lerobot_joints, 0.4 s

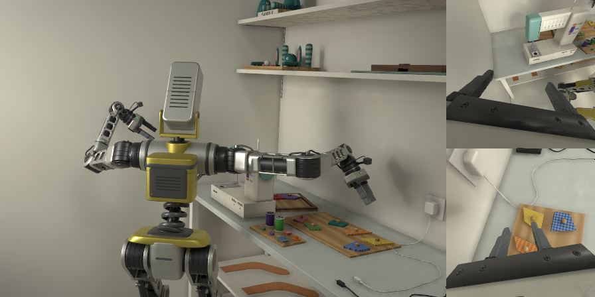R joints 83 121 -82 95 -123 94 93, 103 -738 157, -30 -51 -80, -86 51 -1, 43. L joints 62 45 -13 90 -79 99 -47, 489 238 318, 28 -77 -57, -96 -18 -23, 110. Torso joints 323. Base. Camera -1688 -405 646, 98 13 -17, 14 -99 3
{"right_j1.pos": 83.1, "right_j2.pos": 121.0, "right_j3.pos": -82.1, "right_j4.pos": 94.7, "right_j5.pos": -122.8, "right_j6.pos": 93.9, "right_j7.pos": 93.1, "right_grip.pos": 40, "left_j1.pos": 62.5, "left_j2.pos": 45.1, "left_j3.pos": -13.0, "left_j4.pos": 90.2, "left_j5.pos": -79.1, "left_j6.pos": 99.3, "left_j7.pos": -46.6, "left_grip.pos": 100, "t1.pos": 322.6, "forward.pos": 0.0, "left.pos": 0.0, "turn_left.pos": 0.0}

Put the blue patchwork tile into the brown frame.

{"right_j1.pos": 85.0, "right_j2.pos": 126.2, "right_j3.pos": -94.8, "right_j4.pos": 95.7, "right_j5.pos": -121.7, "right_j6.pos": 97.1, "right_j7.pos": 114.8, "right_grip.pos": 40, "left_j1.pos": 62.2, "left_j2.pos": 45.2, "left_j3.pos": -12.9, "left_j4.pos": 90.3, "left_j5.pos": -79.2, "left_j6.pos": 99.2, "left_j7.pos": -46.7, "left_grip.pos": 100, "t1.pos": 323.6, "forward.pos": -0.1, "left.pos": 0.0, "turn_left.pos": 0.0}
